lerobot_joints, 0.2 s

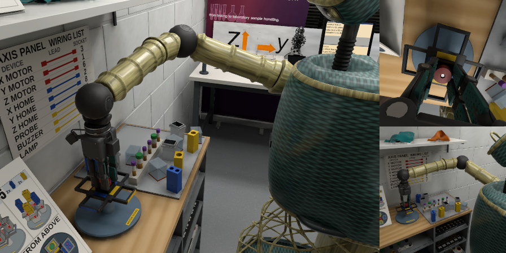R joints 108 -5 81 81 -70 -83 90, 644 335 135, 0 0 -100, -9 -100 0, 29. Torso joints 492. Camera 276 907 653, 20 -86 -48, -97 -24 3
{"j1.pos": 108.5, "j2.pos": -5.5, "j3.pos": 80.9, "j4.pos": 81.4, "j5.pos": -70.2, "j6.pos": -82.5, "j7.pos": 89.5, "grip.pos": 26, "t1.pos": 492.2}

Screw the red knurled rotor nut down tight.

{"j1.pos": 110.5, "j2.pos": -5.9, "j3.pos": 78.4, "j4.pos": 81.3, "j5.pos": -67.5, "j6.pos": -80.4, "j7.pos": 114.1, "grip.pos": 21, "t1.pos": 492.3}
